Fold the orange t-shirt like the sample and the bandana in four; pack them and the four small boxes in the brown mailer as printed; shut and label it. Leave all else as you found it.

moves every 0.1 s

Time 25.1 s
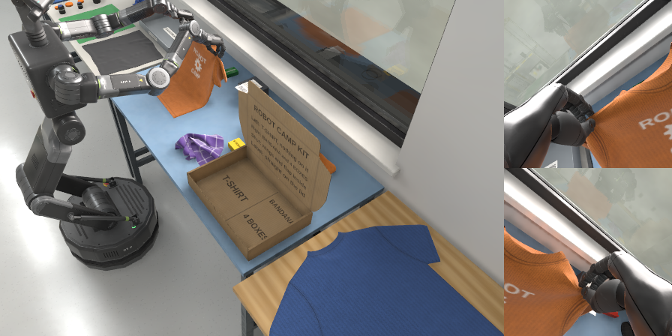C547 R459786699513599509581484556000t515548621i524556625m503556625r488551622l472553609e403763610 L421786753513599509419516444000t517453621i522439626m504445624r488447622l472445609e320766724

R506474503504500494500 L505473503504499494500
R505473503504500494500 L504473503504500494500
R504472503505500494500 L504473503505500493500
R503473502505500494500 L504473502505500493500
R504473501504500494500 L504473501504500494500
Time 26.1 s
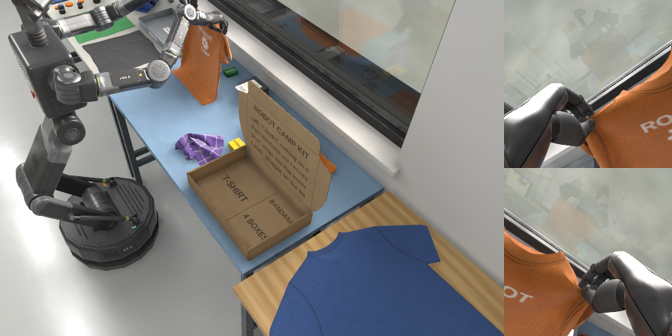C547 R465758703533591523575460552000t515548621i524556625m503556625r488551622l472553609e405754610 L427758757533591523425541448000t517453621i522439626m504445624r488447622l472445609e321757725

R503472501503500495500 L503472501503500496500
R502473501503500496500 L502473501503500496500
R502472500503500496500 L501473501504500495500
R501472500504500495500 L501472501504500495500
R501473500504500495500 L501472500503500495500
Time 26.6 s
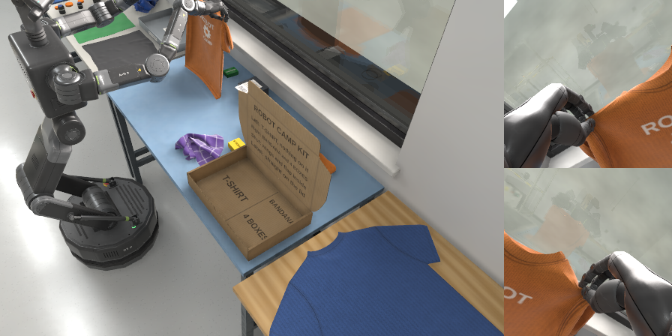C547 R467743705541587528571450549000t515548621i524556625m503556625r488551622l472553609e405748611 L429744758541587529429550450000t517452621i522439626m504444624r488447622l472445609e323751725

R501475500503500496500 L501474500503500496500
R501477500502500496500 L501477500503500496500
R500481499502500497500 L500482500502500497500i498521492
R500487499502500498500 L499487499501500498500
R499492499 L499492499501500499500
